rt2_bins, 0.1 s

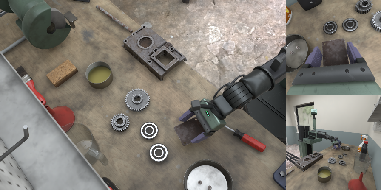R 737 -133 73, 76 -24 -60, -30 -95 0, 72. Camera 997 36 919, -24 -39 -89, -74 66 -9

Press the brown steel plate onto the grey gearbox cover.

0 126 126 130 127 124 126 86
